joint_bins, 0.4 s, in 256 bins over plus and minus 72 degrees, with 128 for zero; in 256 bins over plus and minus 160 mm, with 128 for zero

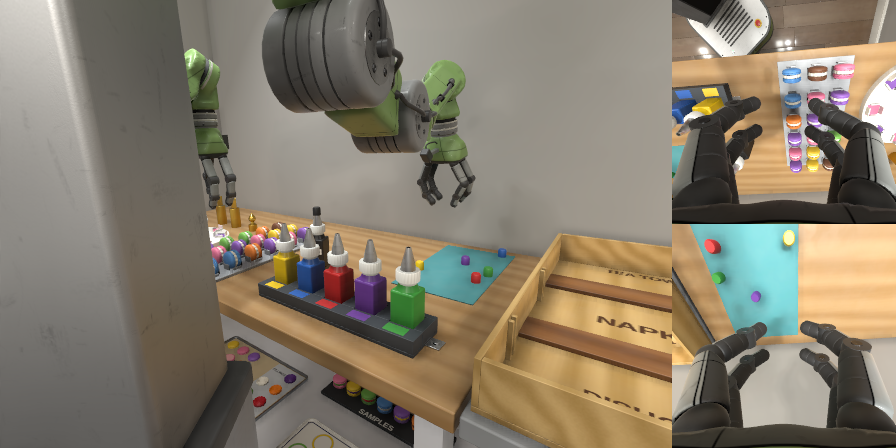R joints 25 0 59 51 134 125 59, 537 -422 1014, 14 -11 -98, 62 79 0, 37, tips 18 -26 146, 18 26 146, -18 27 147, -18 -26 147. L joints -15 -29 83 62 113 157 -4, 436 101 1046, 0 0 -100, 66 75 0, 52, tips 19 34 146, 18 -34 146, -18 -34 146, -18 34 146. Torso joints 826. Base. Camera -285 -227 1170, 96 8 -25, 7 -100 -4

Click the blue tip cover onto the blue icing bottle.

145 155 104 109 149 98 121 74 128 128 128 128 128 128 128 128 128 128 128 128 128 128 127 128 128 128 128 108 128 128 128 128 128 128 128 128 128 128 128 128 129 128 128 128
